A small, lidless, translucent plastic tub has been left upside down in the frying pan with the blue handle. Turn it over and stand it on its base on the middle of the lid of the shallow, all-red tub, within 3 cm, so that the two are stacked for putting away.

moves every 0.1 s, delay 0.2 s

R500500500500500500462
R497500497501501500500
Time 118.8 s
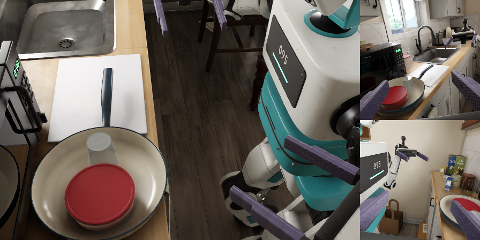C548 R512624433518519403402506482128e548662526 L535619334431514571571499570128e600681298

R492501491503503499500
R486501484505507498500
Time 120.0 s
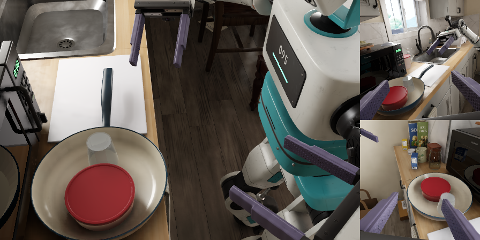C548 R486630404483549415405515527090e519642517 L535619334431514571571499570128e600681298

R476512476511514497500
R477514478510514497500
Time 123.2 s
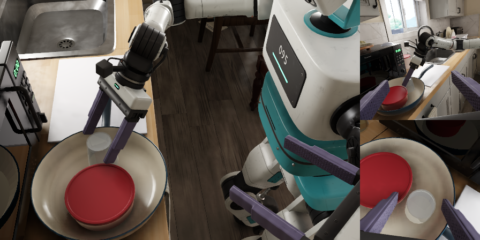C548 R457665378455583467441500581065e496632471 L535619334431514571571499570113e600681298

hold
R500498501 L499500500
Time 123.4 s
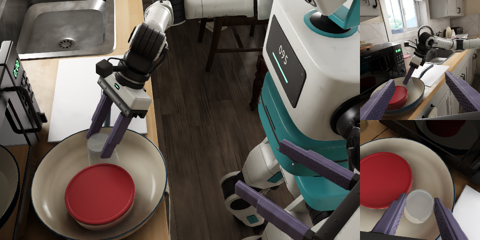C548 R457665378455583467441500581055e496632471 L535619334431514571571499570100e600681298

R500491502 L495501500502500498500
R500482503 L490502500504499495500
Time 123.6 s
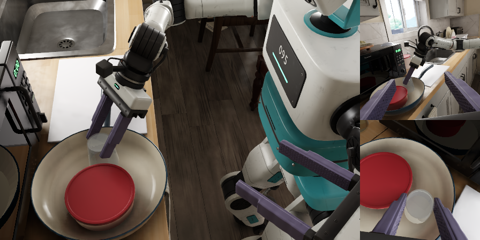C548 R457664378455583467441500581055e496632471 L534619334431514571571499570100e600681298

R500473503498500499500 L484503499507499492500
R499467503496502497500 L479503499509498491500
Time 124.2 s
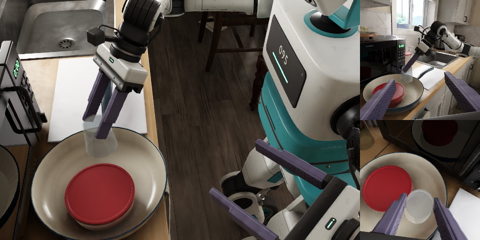C548 R456649380460582459445515582055e496627474 L522621334432514572567472569100e601678295

R500489500485505492500 L472506499512497487500
R500490499485506492500 L473506500513497487500
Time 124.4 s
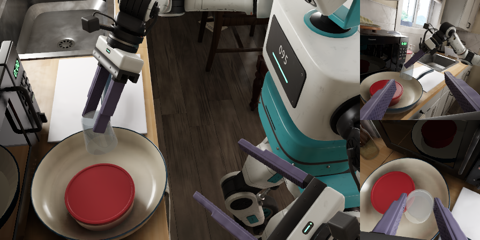C548 R456646380463579451450528582055e496630476 L516622334432514572563460567100e601676292

R501491498485506491500 L472506501513497487500
R501492498485505491500 L472506501512497487500
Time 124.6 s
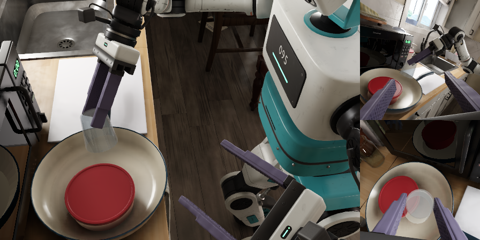C548 R456644380466575444455540580055e497632479 L510624334433514573557448563100e600674290

R501492497485505492500 L473506501512498487500
R501492496485506492500 L474506502512498487500
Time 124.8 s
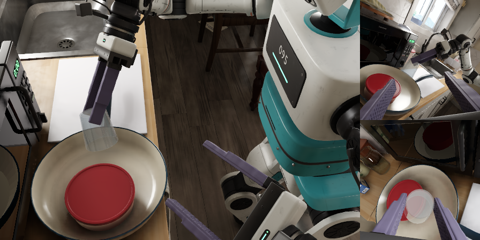C548 R457642379469571437462552577055e498636481 L503625334433514573550436559100e599671287

R502493495485505492500 L475506503512497487500
R503493494485505492500 L475506503513497488500
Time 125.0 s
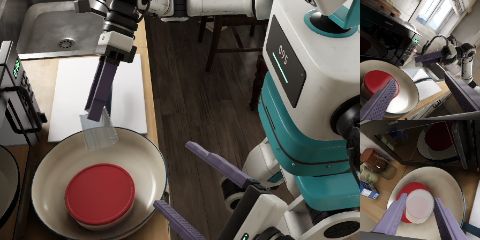C548 R457640378470564429471565570055e499639483 L496627335434514573541424551100e597668285

R503494493485506492500e507521502 L475505504513497488500
R503494492485506492500 L476505505512497487500
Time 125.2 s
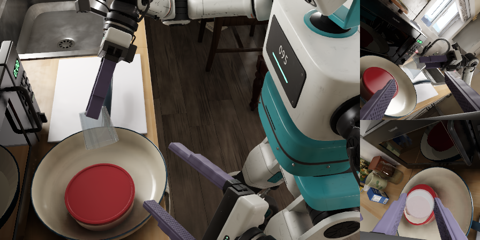C548 R458638377471559425476572565055e501643484 L492628335434513574535418546100e596666283

R504495491485505492500 L477505506512498487500
R504495490485505492500 L478505506512498487500
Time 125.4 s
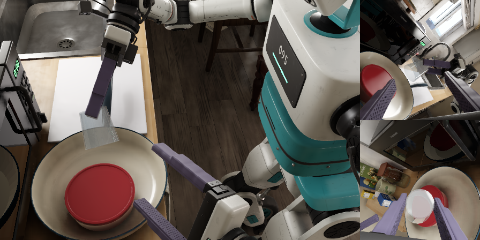C548 R458637375471552420483580558055e502648484 L487629336433513574525411539100e593664281

R505496489485505492500 L479505507512497487500
R506496487485505492500 L480505508512497487500
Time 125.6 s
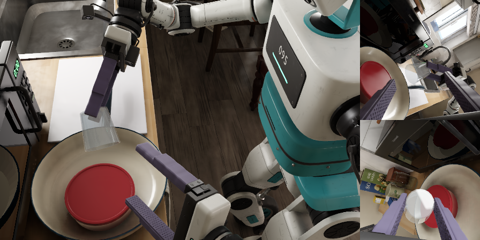C548 R459636373471545415491587549055e504652484 L482631338434513574516406530100e590661279

R506496486485506492500 L481504510513498487500
R507497484485506492500 L481503511513498487500
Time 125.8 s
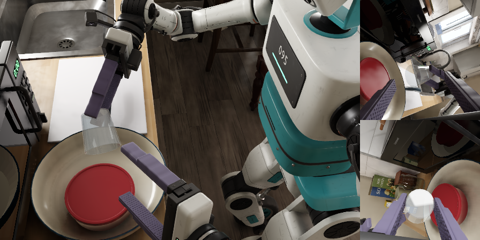C548 R460635371470537412498592539055e506657484 L478632340434512574506403522100e587659278

R507498483485505492500 L484503511511498488500
R507498482486505492500 L487502510509498490500
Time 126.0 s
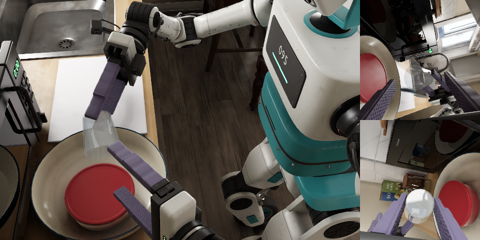C548 R462635367468529410506596528055e509662482 L473633342434511574496401512100e584658277

R508498482487505493500 L489502509508498492500
R508498482489504494500 L492502508507498493500
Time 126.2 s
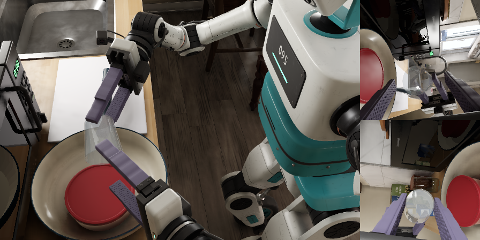C548 R463634363466521408513598518055e511667478 L470633344434511574488401504100e581657277

R507499484492503495500 L495501505505499495500
R505499488495502497500 L497500503503500497500
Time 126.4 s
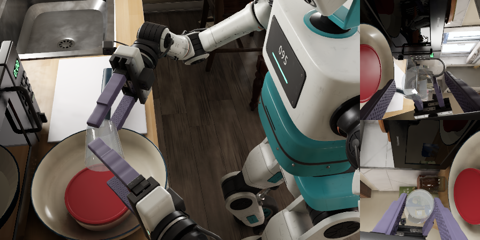C548 R465634359464515408518598509055e514671474 L468634346434511574483402499100e579657277

R503500493 L498500502
L499500501
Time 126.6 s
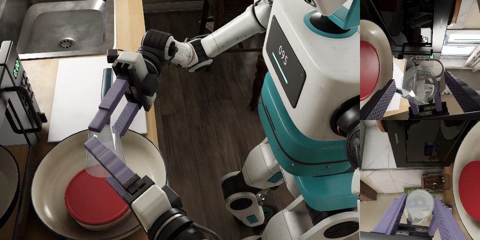C548 R466634357463512408520598504055e516674471 L468634347434510574480402496100e578657278

R500500500
hold
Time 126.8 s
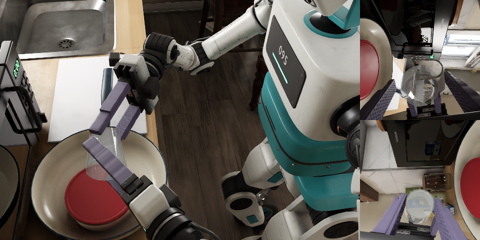C548 R467634356463512408521598504055e516674470 L467634347434510574480402496100e578657278

L500500500500500500460
hold
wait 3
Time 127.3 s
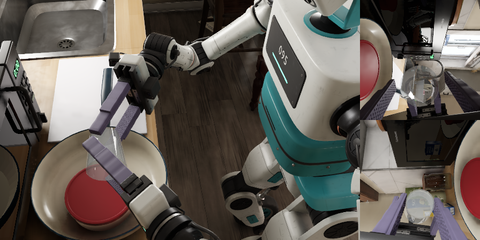C548 R467634356463512408521598504055e516674471 L467634347434510574480402496100e578657278

hold
hold
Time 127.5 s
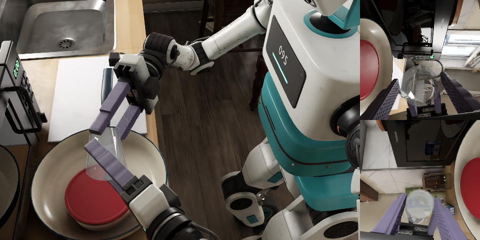C548 R467634356463511408520598504055e516674471 L467634347434511574480402496067e578657278

hold
hold
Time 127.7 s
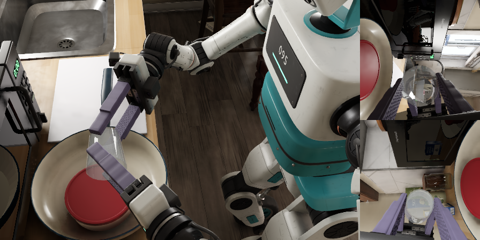C548 R467634356463511408520598504054e516674471 L467634347434511574480402496065e578657278

hold
R500500500500500500536
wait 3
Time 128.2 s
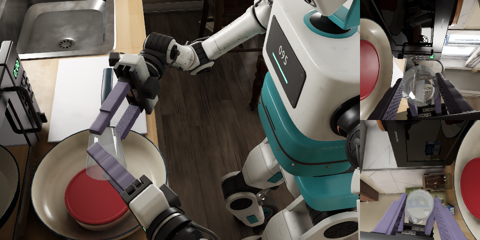C548 R467634356463511408520598504066e516674471 L467634347434511574480402496065e578657278

hold
hold
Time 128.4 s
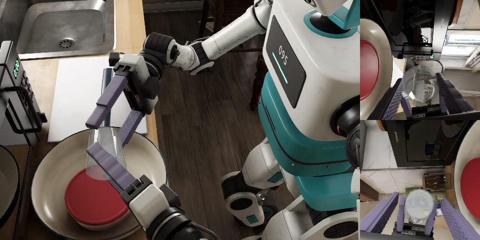C548 R467634356463512408521598504090e516674471 L467634347434510574480402496066e578657278

R502500503 L500499497498500500500
R504499510 L501498493496500500500
R507497518 L501498492492501500500
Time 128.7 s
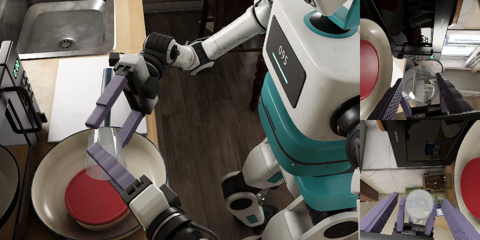C548 R467634357463512408520598504090e516674471 L467634347434511574480402497066e578657277

R511495525 L500498493488503500500
R513494531 L499498494486504500500
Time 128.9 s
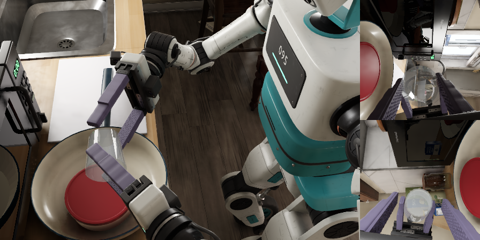C548 R468633359463511408521598504090e517675474 L468633345434514574480402500066e577654276

R515491535e508497532 L498498495484504501500
R514490534e507495532 L498499497483503501500
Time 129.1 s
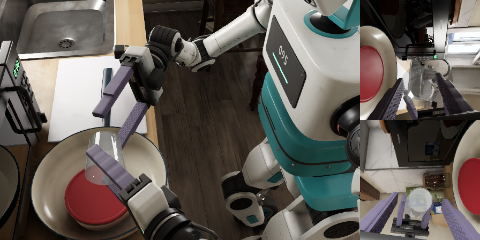C548 R470632365463511408520598504090e519675479 L467633344436521574480403511066e575651275

R512490530 L498500498482503501500
R509492523 L497501499482503500500
